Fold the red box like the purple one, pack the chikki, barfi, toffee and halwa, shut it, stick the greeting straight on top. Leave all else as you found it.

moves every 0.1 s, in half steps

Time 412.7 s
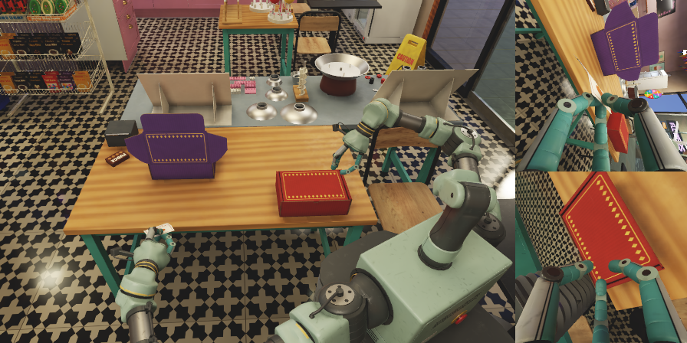C542 R575705483453585475575553540028t500478646i519510646m481511646e667667471 L433702403497534594478408533000t500508646i505497644m494496645e467671286

R505498503500510500500 L587498547500512500500i490507493m511508493
R505500503502510501500 L606496557500514500500
R505500503502508501500 L614498560500514500500t500491495
R505500503502508501500 L615498561500514500500i489507494
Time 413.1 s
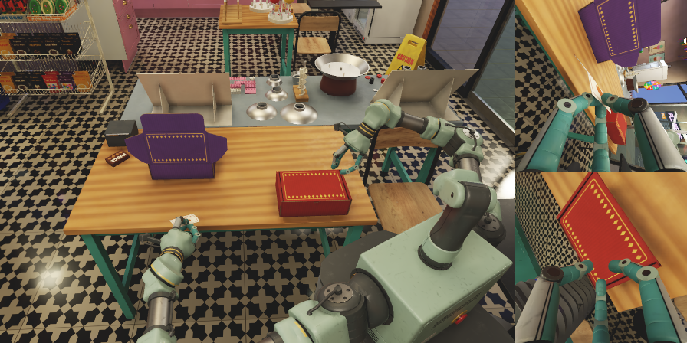C542 R575705484451585479577553535028t500478646i519510646m481511646e669667471 L451702414505534594481408535000t500508646i505497644m494496645e465671290

R505498503500508500500 L615498561500514500500m512508493
R505498503500510500500 L614496563500514500500
R505498503500512500500 L613496562500514500500
R507500504502512501500 L613496562500514500500i488507493
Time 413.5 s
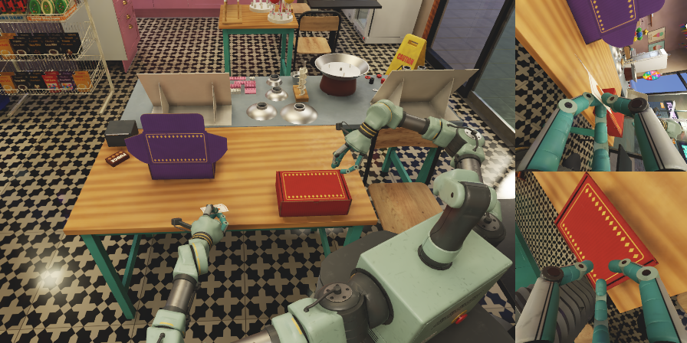C542 R576705485450585482579553530028t500478646i519510646m481511646e670667470 L472702425514535593484408537000t500509646i505497645m494496646e460676299

R505500506502514501500 L614498560500514500500
R505500506500514500500 L614498560500514500500e479538592
R505498506500516500500 L614498560500514500500t500490495
R505498506500516500500 L613496562500514500500
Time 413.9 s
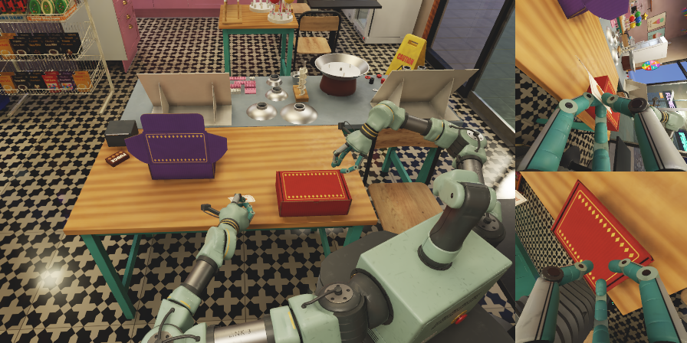C542 R577705486449585487582553523028t500478646i519510646m481511646e672668470 L493702437522535591487408538000t500509646i505497645m494496646e457683314

R505498506502516501500 L613498562500514500500
R505500506502514501500 L614498560500514500500
R505500503502514501500 L614498560500514500500e511540626
R505500503500512500500 L614498560500514500500e519532629
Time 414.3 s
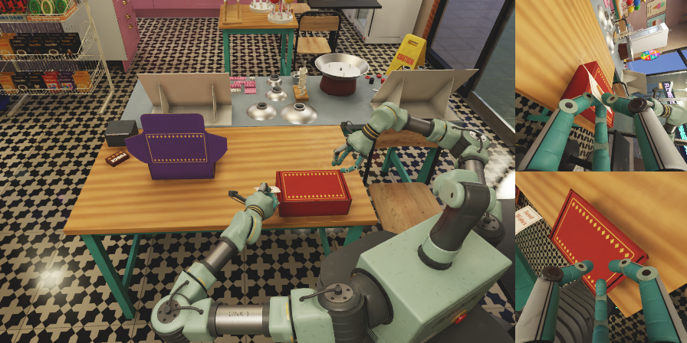C542 R577706488447585492583553516028t500478646i519510646m481511646e674669469 L513702448530535589491409539000t500509646i505497645m494496646e456692336

R505498503500510500500 L614498560500514500500e526528629
R503498502500508500500 L614500560500514500500e535528627
R502498501500508500500 L613498562500514500500e541526625
R502498501500508500500 L613498562500514500500e550520623
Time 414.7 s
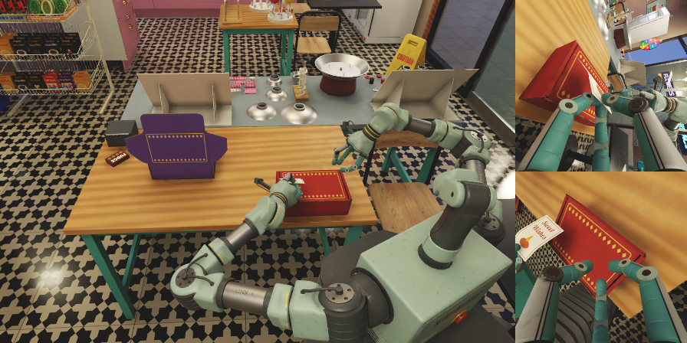C542 R578706489447585495584553511028t500478646i519510646m481511646e674668469 L534703460538535585494409540000t500509646i505497645m494496646e462696359

R503498502501508498500 L614498560500514500500e556516617
R503498502503508499500 L604498553500512500500e556510603
R502496501502508501500 L581496541500510500500
R503498499500506500500 L552498526500506500500
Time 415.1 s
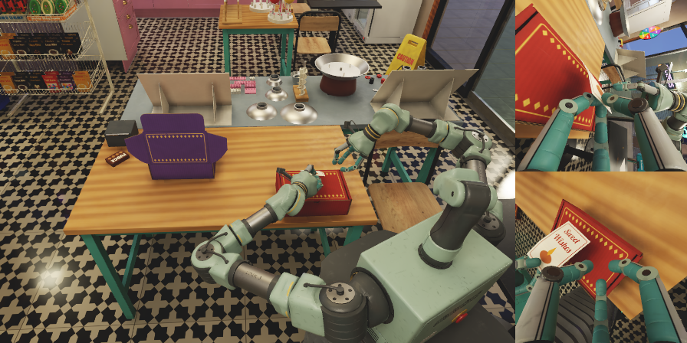C542 R578706490447585498584553507028t500478646i519510646m481511646e675668469 L552703470544536582497409541000t500509646i505497645m494496646e471699378

L525496512
hold
hold
hold
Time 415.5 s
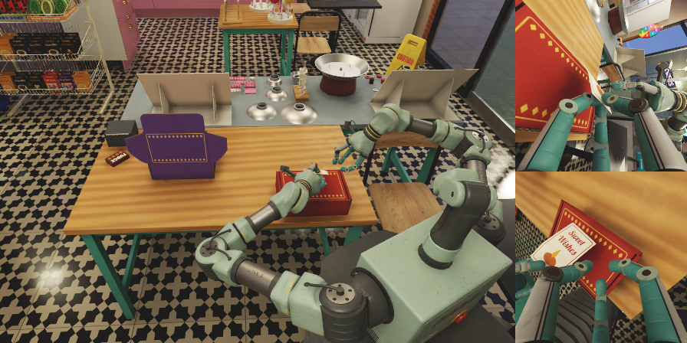C542 R578706490447585499585553506028t500478646i519510646m481511646e675668468 L554703471545535582497409541000t500509646i505497645m494496646e474699381

hold
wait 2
R496498495 L498498496
L496500495
hold
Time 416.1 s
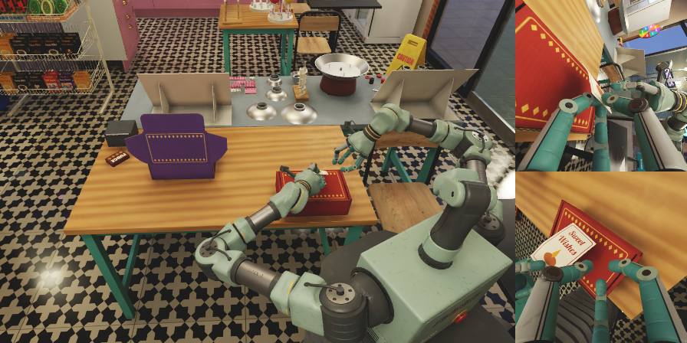C542 R578706490447585498585553506028t500478646i519510646m481511646e675668469 L554703471545535582497409541000t500509646i505497645m494496646e474699381

hold
R499496497
hold
R498496499
R492498497501500496500 L501504498500494500500
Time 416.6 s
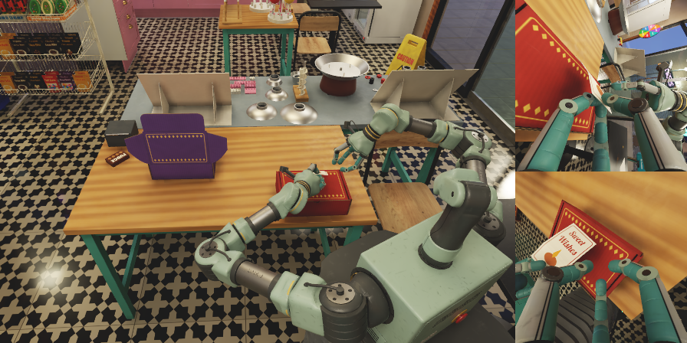C542 R578706490447585498585553506028t500478646i519510646m481511646e675668469 L553703471545535582497409541000t500509646i505497645m494496646e473699381

R486500495501502491500 L501512498502488501500
R482500495502502487500 L504522498502488501500e527554504
R482500495501502484500 L502528497500492500500e552610494
R479500495501500481500 L499532497494496501500e554612491
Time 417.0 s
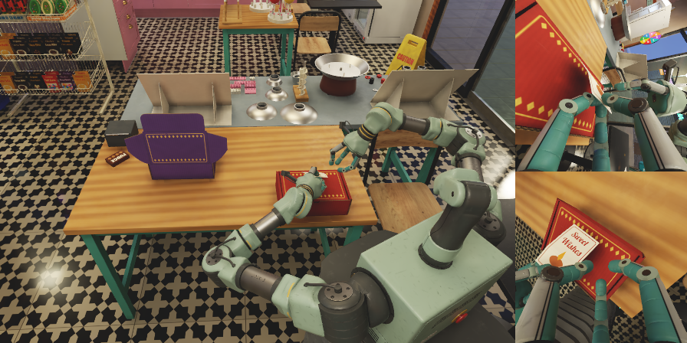C542 R575707489454589500589545506028t500478646i519510646m481511646e670666470 L554708471540536585495409541000t500509646i505497645m494496646e478708381

R477502492502500479500 L498536496488498499500e539572493
R474502492503500478500 L497532493486498500500
R476502493503502478500 L501530488486500500500
R475502495502502479500 L500528486488500499500
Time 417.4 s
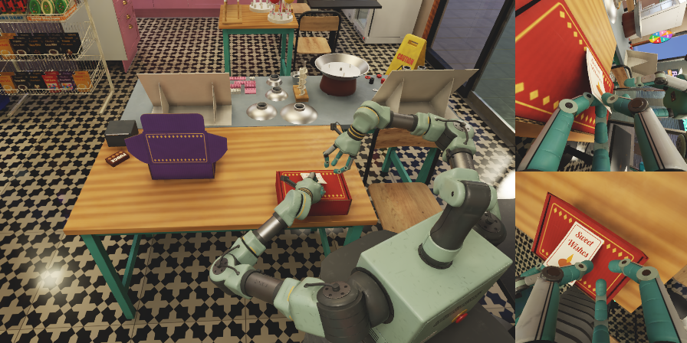C542 R571708489467594501594533506028t500478646i519510646m481511646e660661473 L554714470539543581495413548000t500509646i505497645m494496646e482717380

R476500496501500481500 L500526486491500499500
R478500497501500484500 L501524488
R481498497502500487500 L501518491497500501500
R486500495 L499510494
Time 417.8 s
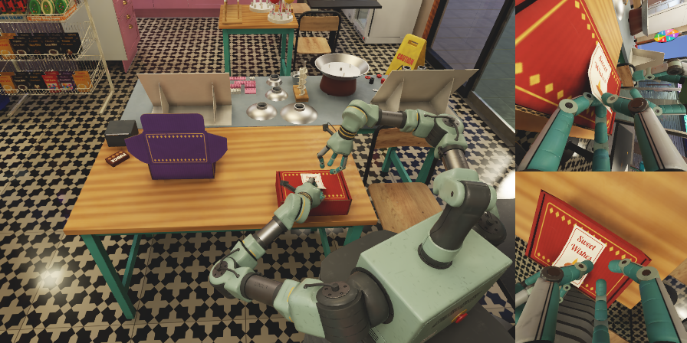C542 R567708488476597501597523506028t500478646i519510646m481511646e651658473 L554719468539545580495414551000t500509646i505497645m494496646e482719378

R493498496501500496500 L501502496
hold
hold
hold
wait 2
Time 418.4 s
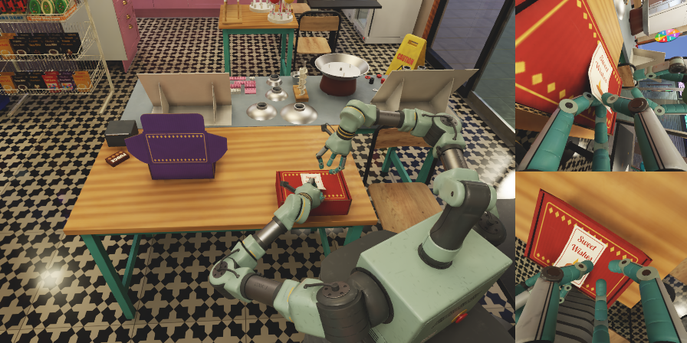C542 R567709488478597501597522506028t500478646i519510646m481511646e649657474 L554719468539545580495414551000t500509646i505497645m494496646e482719378

hold
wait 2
R478502497501500491500
R455508496501500481500
R434514494501500474500 L501498498
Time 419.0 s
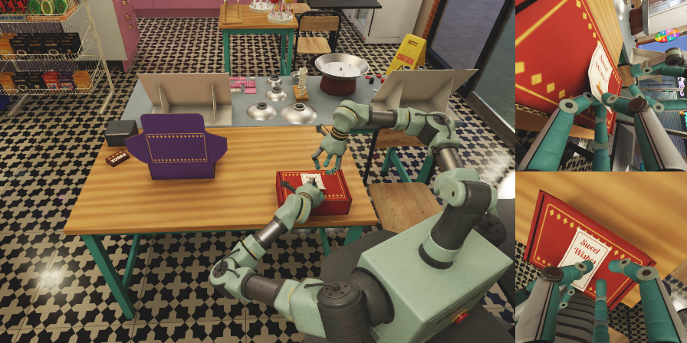C542 R562710488484599501599516506028t500478646i519510646m481511646e643656474 L554719468539546580495414551000t500509646i505497645m494496646e482719378

R432518493502500472500
R447524493503500478500
R465528495503500485500
R482530498
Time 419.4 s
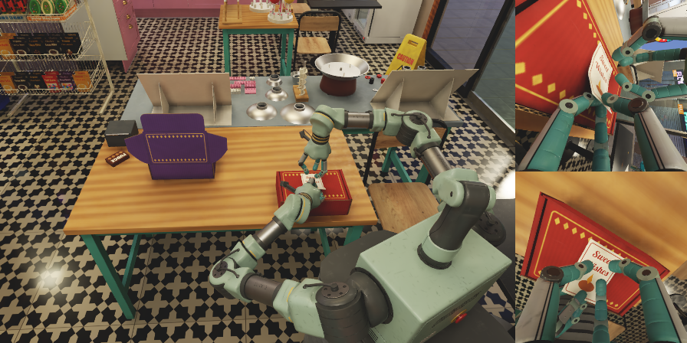C542 R553715488497600502600502506028t500478646i519510646m481511646e625654472 L554719468539545580495414551000t500509646i505497645m494496646e483719378

R494530498499500497500
R501530498
R502526497
R502522497
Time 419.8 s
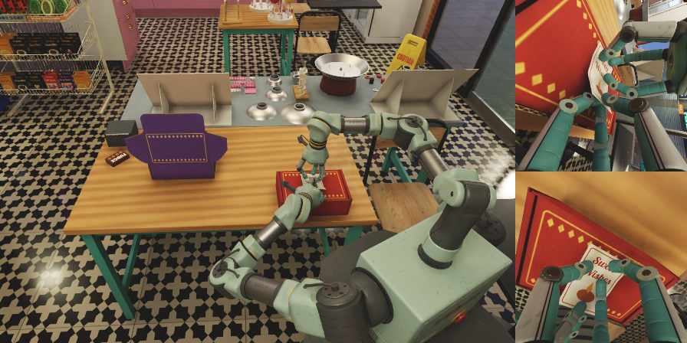C542 R553720487498600502600502506027t500478646i519510646m481511646e623657472 L554719468539545580495414551000t500509646i505497646m494496646e483719378

R501516498
R501512498
hold
Ri501501501m499501502
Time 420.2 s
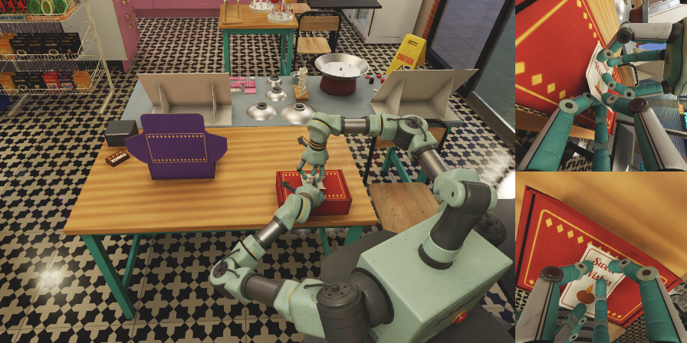C542 R553721487498600502600502506026t500478646i518510646m483510645e623658472 L554719468539546580495414551000t500509646i505497646m494496646e483719378

Rm498501502
hold
Rm497502503 Lt500492496i491505494m510506494
Rm496502503 Lt500497499i497502498m503502498
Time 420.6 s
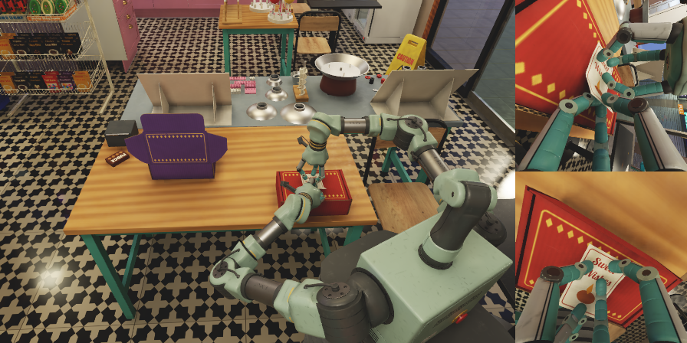C542 R553721487498600502600502506026t500478646i518511646m483510645e623658472 L554719468539546580495414551000t500509646i505497646m494496646e483719378

L501496498t500501500i501500500m499500500
Ri502501501m495503503 Lt500502500i502499500m498499500
L504494498t500503500i503499500m498499500
Lt500503500i503499500m498499500
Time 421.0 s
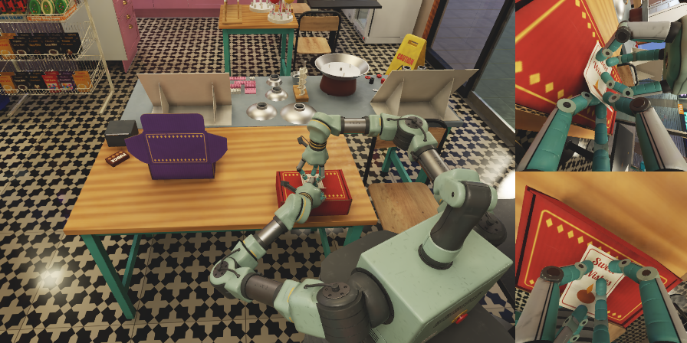C542 R553721487498600502600502506026t500478646i518511646m483510646e623658472 L554719468539545580495414551004t500511647i507496646m491495646e483719378

Ri502501502m494503503 Lt500502500i502499500
Ri503501502 L500496493i502499500
Rm493504504 L502496487
L500496478i501500499e490496490
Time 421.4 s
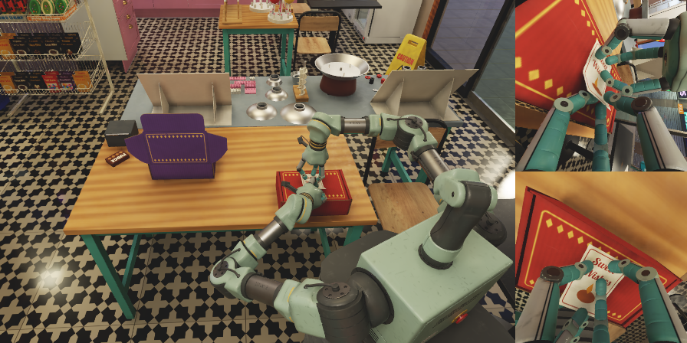C542 R553721488498600502600502506026t500478646i518511646m482510646e623658472 L555719467539545580495414551009t500513647i511493647m490493647e483719378

L499496470m499500499e485492487
Rm493505503 L498494467
Ri504502501 Li496502498
Ri504502501m496506503 Li494503497
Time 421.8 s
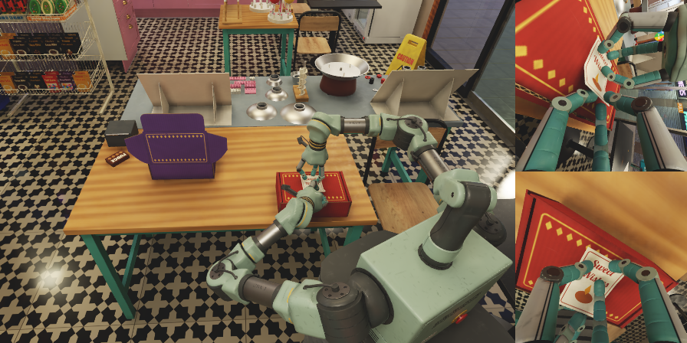C542 R553721487498600502600502506029t500478646i519511647m478509647e623658472 L554718463539545580495414551010t500513647i512494646m490494646e481718376

Li497501498
Rm498506502 Li501499500m499500501
Rm498506502
Rm499507502 Lt500501500i502499501m499499501
hold
Rm500507502
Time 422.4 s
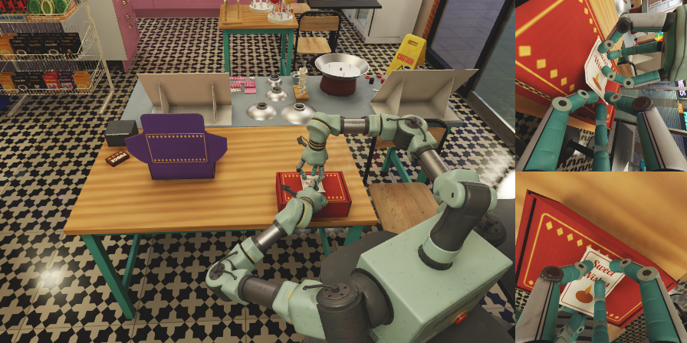C542 R552721487498600502600502506029t500478646i519512647m478510647e623658472 L554718463539545580495414551011t500514647i511493646m488493647e480718376

hold
Rm501507502 L503500502
Ri503500501
Rm501507502
Rm501507502
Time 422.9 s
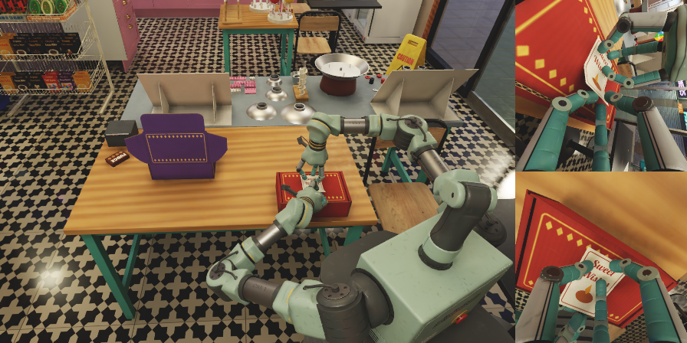C542 R553721487498600502600502506029t500478646i519511647m481512647e623658472 L554718463539545580495414551012t500514647i512493646m488493647e481718376

hold
Ri502500501
Rm499505502 L498498496498504499500
L495496489496510499500
Rm498503502 L492494483494516501500
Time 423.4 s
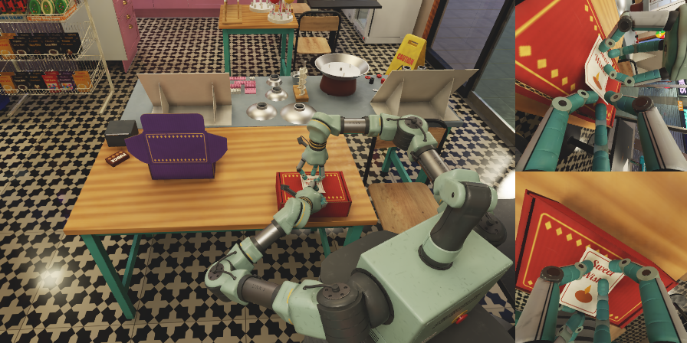C542 R553721487498600502600502506028t500478646i519511646m483514647e623658472 L554718462542546578496415553012t500514647i512493646m488493647e480718376

Rm497502502 L492492480494518501500
Ri503501501 L492494483496516499500
Rm496501502
hold
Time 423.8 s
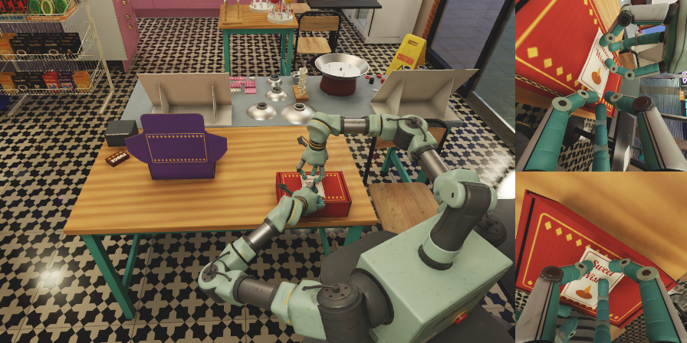C542 R553721487498600502600502506028t500478646i519510646m483514647e623658472 L553718459549548573501416555012t500514647i512493646m488493647e476714373

Rm495500502
Ri503502501
Rm494499502
R503504499i503502502 L495492497502506508500t500508500i508496500m492496500
R503494499m494498502 L483480493503516521500t500517500i515491500m485492500
R502484494502502501500m494498502 L460464487502528536500t500517500i515491500m484491500
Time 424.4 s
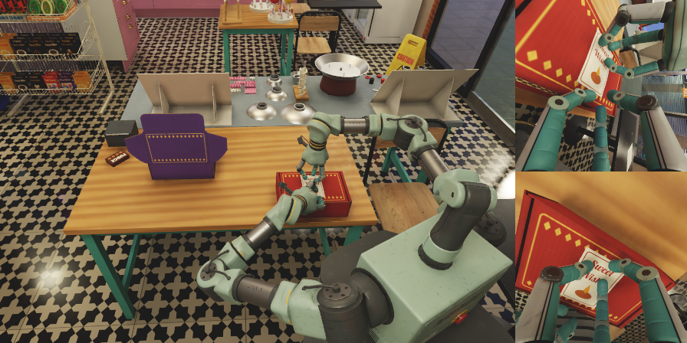C542 R553721487498600502600502506028t500478646i519511647m481512647e623658472 L552717459549550571507416554026t500522647i518490646m482490647e474711373

R503476485502504501500i503502501m495498501 L437452482500538546500
R504476469i500500499m501499499 L415448476497536544500
R505486453500502500500i498499499m503500499 L397452474493524532500m498499500
R504500452 L386462476490514518500
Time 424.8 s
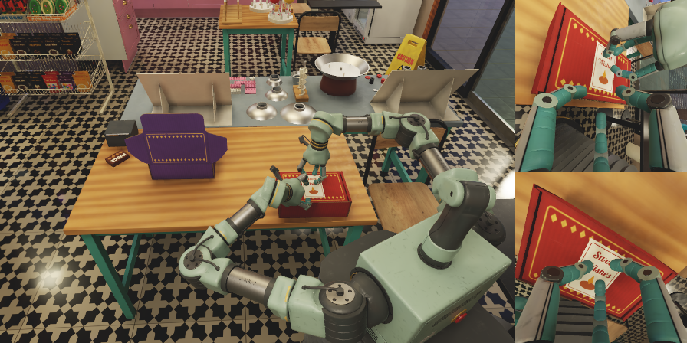C542 R553718483498600503600502504031t500478646i521512647m479511647e624655472 L538709455548564561539423551050t500533647i528484646m471484647e465692369

R503510463m502500499 L380468477489508512500i501500500
R501518481 L379468479489506509500
R501522491 L379468479489506509500
R502520497 L393470480490506508500
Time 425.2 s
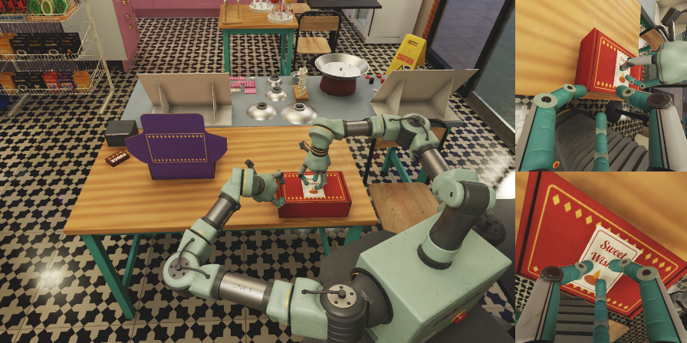C542 R553720478498600502600502504028t500478646i520511647m481511647e625657472 L515704451546570554546429554050t500533647i529484646m471484647e459683359

L413476482493504507500
R504502498 L443484488494504505500
R502492497 L472492495
R503484495
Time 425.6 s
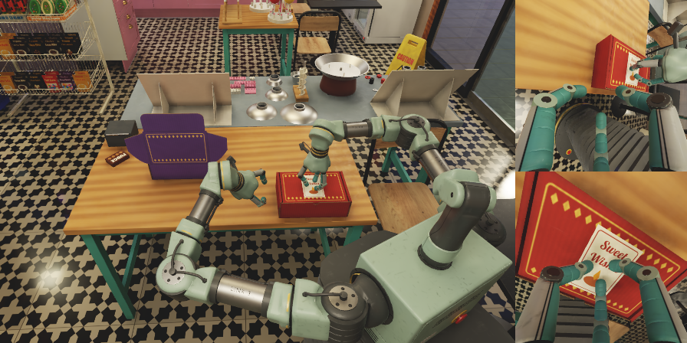C542 R553721478498600503600502504028t500478646i520511647m481511646e625657473 L502701448545574550549433555050t500533647i529484646m471484647e458678355

R502478489i499501500
R504478476
R504486459
R505498457
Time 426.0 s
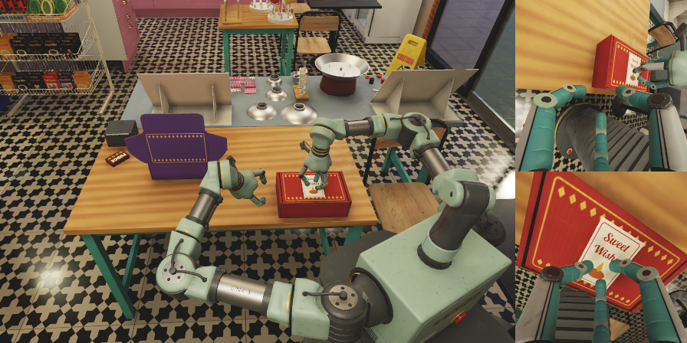C542 R554718475498600502600502504028t500478646i519512647m481511646e625655472 L502701449545574550549433555050t500533647i529484646m471484647e458678355

R504510466
R502518482
R501522491i500499500
R502520497
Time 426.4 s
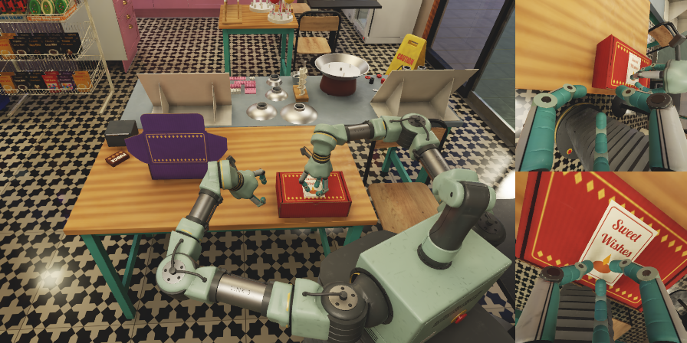C542 R554721470498600502600502504028t500478646i519511647m481511646e625657473 L502701449545574550549433555050t500533647i529484646m471484647e458678355

hold
R504500498
R503486499
R505468496
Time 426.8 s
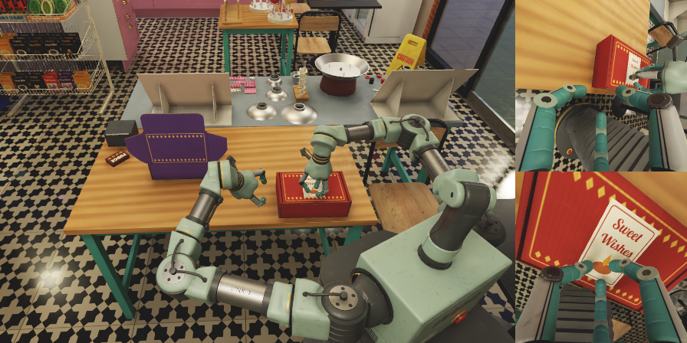C542 R554721470498600502600501504028t500478646i519511647m481510646e625657473 L502701449545574550549433555050t500533647i529484646m471484647e458678355

R512446493501500503500
R535436488500500507500
R566434484498500513500
R596446483498500518500
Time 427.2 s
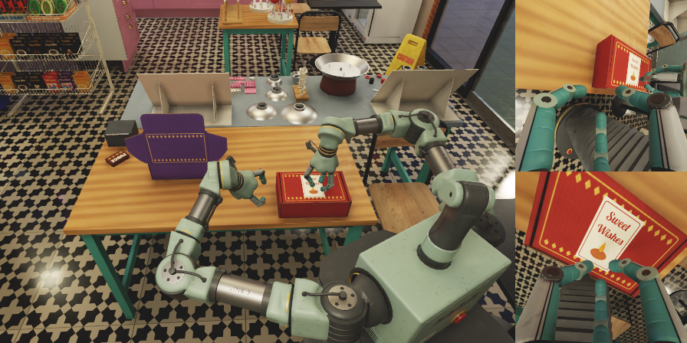C542 R557712469496600503600504504028t500478646i519511647m481511646e632652472 L502701449545574550549433555050t500533647i529484646m471484647e458678355

R613458483497500522500
R619468482497500522500
R619472482497500522500
R619474482497500522500
